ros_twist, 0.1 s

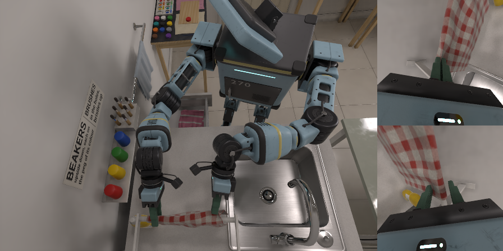R 775 -169 1234, 73 26 -63, 60 22 77, 40. L 687 3 1256, 77 7 -63, -60 -23 -76, 2. Base. Camera 746 21 1975, -38 -25 -89, -35 93 -11

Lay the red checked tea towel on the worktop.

right_twist: {linear: {x: 0.005, y: -0.001, z: -0.009}, angular: {x: 0.00, y: 0.00, z: 0.00}}
right_gripper: {position: 0.040}
left_twist: {linear: {x: 0.000, y: 0.000, z: 0.000}, angular: {x: 0.00, y: 0.00, z: 0.00}}
left_gripper: {position: 0.004}
cmd_vel: {linear: {x: 0.000, y: 0.000}, angular: {z: 0.00}}
